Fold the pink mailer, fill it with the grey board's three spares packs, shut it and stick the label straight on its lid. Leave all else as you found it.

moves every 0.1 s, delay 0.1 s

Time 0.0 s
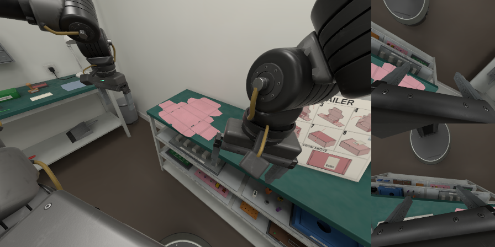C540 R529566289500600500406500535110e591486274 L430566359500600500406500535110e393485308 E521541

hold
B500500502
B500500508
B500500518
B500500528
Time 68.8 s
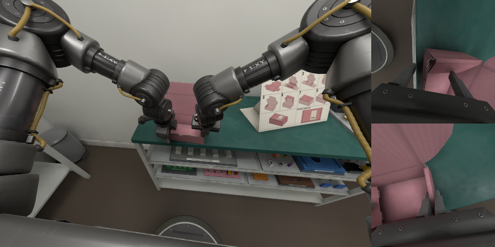C545 R520610350507590542599500483008e560507315 L479611348507595532524468591082e425510329 E506546

L490502502500519507500
L491501502501519506500
L491501503501519506500
L492501504502519506500
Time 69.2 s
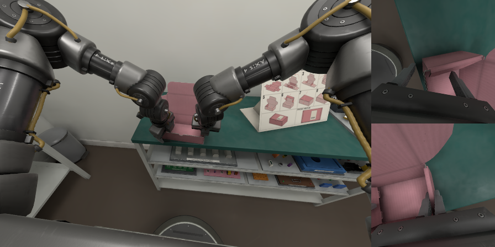C545 R520610350507590542599500483008e560507315 L475612349506595531551471581085e422510329 E506546

L493501506502519507500e497497498
L494500506503519507496
L494500507503518507500
L494500507503518506496
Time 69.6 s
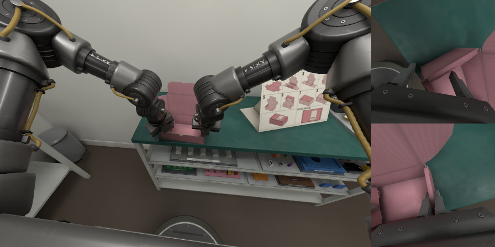C545 R520610350507590542599500483008e560507315 L472612351506594533576475559081e419509328 E506546

L495500507503518506500
L497500506504519507494
L499499507504519507500
L500499507503518507493
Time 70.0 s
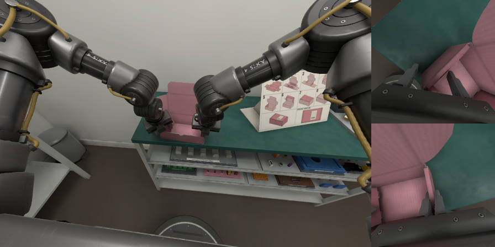C545 R520610350507590542599500483008e561507315 L470612353506593535590479539071e418509328 E506546

L501499508503518507500e498505502
L501499507504518507493e498506502
L501500507504518507500e499505502
L502499507504518508492
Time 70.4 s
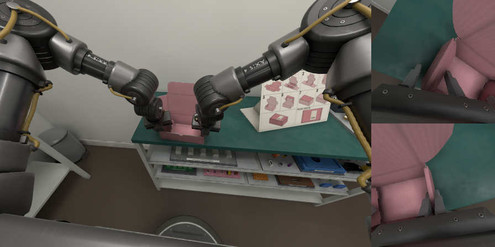C545 R520609350507590542599500483008e561507315 L471611356507592539599489509058e417511329 E506546

L502499508504518508500
L502499507503517507500
L501499505502511504500
hold
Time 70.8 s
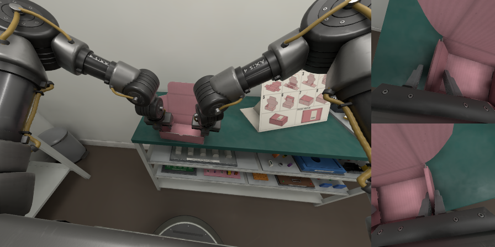C545 R520610350507590542599500483008e560507315 L471611358507591541599499486050e417511329 E506546

hold
L500501501500500500460
L499501501500500500460
L499500501500500500460
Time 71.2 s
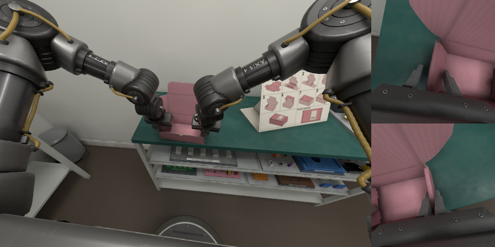C545 R520610350507590542599500483008e560507315 L472610358508591542598500482047e417511329 E506546

L499500501500500500460
hold
L501500500500500500500
hold
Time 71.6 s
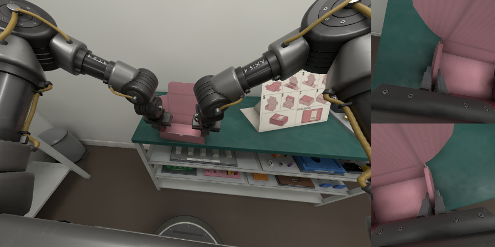C545 R520610350508590542598500483008e561507315 L471610359508591542598500483009e417511329 E506546

L503500500
L503500500
L503499500
hold
hold
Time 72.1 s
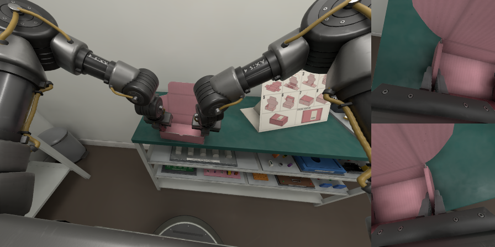C545 R520610350507590542599500483008e561507315 L471610359507591542598501483008e417511329 E506546

hold
L503504500
L503509500
L502512500
L503516500
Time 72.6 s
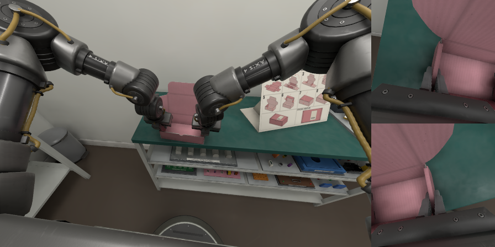C545 R520610351508590542599500483008e561507315 L471611359507591542598500483008e417511329 E506546

L503517500
hold
hold
R500490501 L502501500
R500477501 L502485500
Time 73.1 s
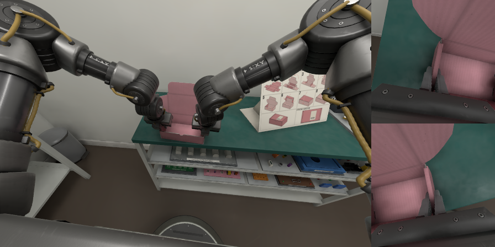C545 R520610351507590542598500483008e561507315 L471611359507590542598501483008e417512330 E506546

R499465502 L501468501e496475487
R497464500 L499462499e498472485
R498476499 L500474498e499481490
hold
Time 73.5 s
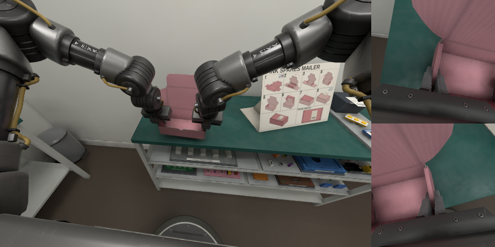C545 R520599351508591542599499483008e562499311 L471600359508591542599500483008e415504325 E506546

L501500501
hold
hold
B500500503
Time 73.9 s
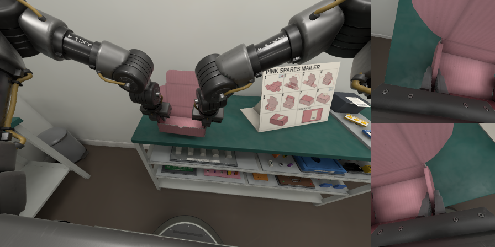C545 R520597350508591542599499483008e563498310 L471598359507591541599500483008e414502323 E506546

B500500509
B500500517
B500500525
L499500499500500500500 B500500532
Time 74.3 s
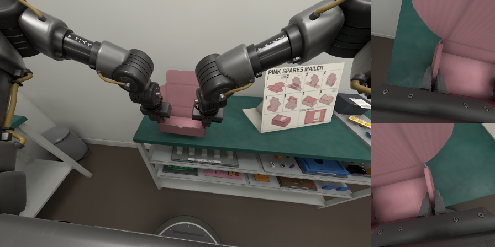C545 R520597351507591542599500483008e562498310 L470598359507591542599500483008e413502322 E506546

R498499500 B500500539
B500500546
R498500500 B500500552
B500500557
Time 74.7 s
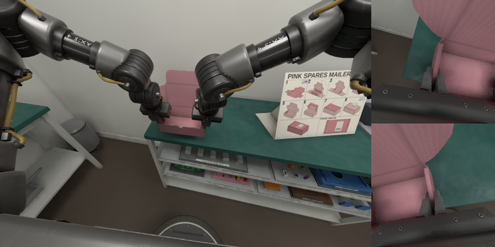C545 R519597351507591542599500483008e562498310 L470598359507591542599500483008e414502323 E506546

L500500499 B500500563
B500500568
B500500573
B500500577
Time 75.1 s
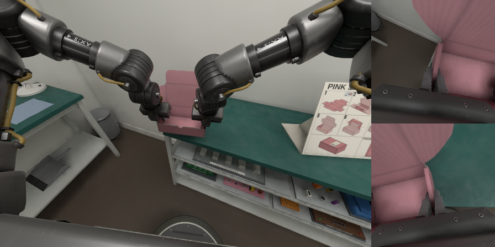C545 R519597351507591542599500483008e562498310 L470598359507591541599500483008e414502323 E506546

B500500581
R498499500 L500500499 B500500583
B500500586
B500500588
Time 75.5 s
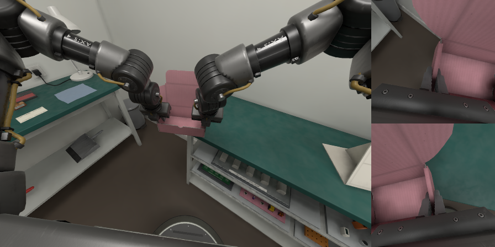C545 R519597351508591542599500483008e562498310 L470598359507591541599500483008e414502323 E506546

B500500589
B500500589
B500500589
B500500589
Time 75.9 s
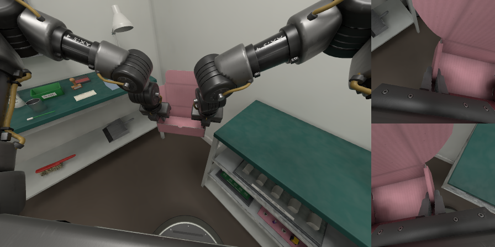C545 R519597351508591542599499483008e562498310 L470598359507591541599500483008e414502323 E506546

B500500587
B500500586
B500500584
B500500579
